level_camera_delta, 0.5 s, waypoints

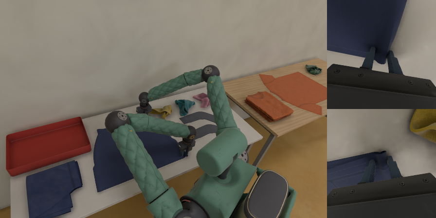R -58 1175 1254, -1 100 0, 88 1 48, 31. L 246 1176 932, -1 100 0, 88 1 48, 31. Base. Camera 1990, 6 65 76, 100 -9 0

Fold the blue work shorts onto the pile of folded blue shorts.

R496504498500500499489 L497503497500500499489 B500500500
